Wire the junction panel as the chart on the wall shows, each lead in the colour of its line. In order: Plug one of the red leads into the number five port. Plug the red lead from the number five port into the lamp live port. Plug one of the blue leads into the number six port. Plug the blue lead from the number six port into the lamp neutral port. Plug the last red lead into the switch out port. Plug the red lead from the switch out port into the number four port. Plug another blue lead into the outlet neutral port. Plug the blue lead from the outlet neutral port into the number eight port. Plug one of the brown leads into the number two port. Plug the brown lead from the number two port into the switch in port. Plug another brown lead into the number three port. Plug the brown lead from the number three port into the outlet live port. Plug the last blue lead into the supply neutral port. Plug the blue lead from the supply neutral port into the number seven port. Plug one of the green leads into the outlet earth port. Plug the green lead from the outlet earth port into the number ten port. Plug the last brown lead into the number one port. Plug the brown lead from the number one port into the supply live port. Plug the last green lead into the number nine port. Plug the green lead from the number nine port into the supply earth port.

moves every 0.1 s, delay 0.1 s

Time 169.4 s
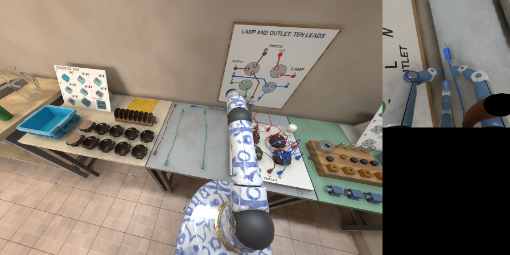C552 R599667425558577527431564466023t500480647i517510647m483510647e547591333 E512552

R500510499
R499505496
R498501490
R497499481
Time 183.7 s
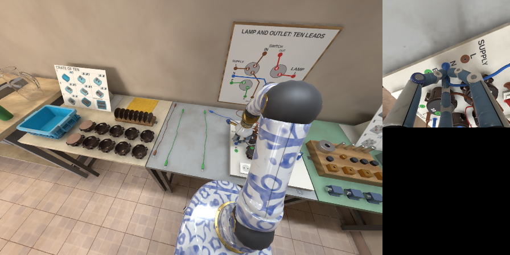C551 R569658352501600500590499544005t500490645i510505645m491504645e548540296 E512552

R500498500t500494501i507505502m494504501
R503496498t500499500i502501501m499501500
R506494496t500502500i499500500
R512491491
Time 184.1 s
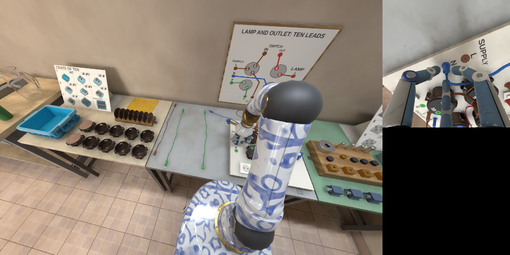C552 R570657351500600499590500544027t500478647i519511647m482510647e548539295 E512552

R517486489
R516473492
R511463501501502501500
R499468523505513505500i499500500
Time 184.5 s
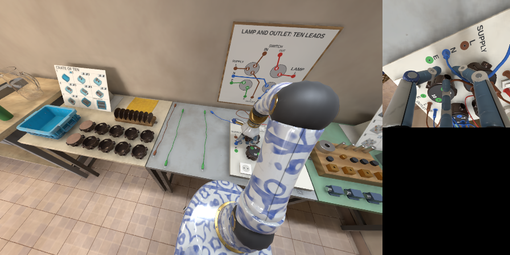C552 R575650348500600500590500544024t500480647i518510647m483510646e549536290 E512552

R489482545509524510500
R482498557510530513500
R478508559510532515500
R477514559509531517500
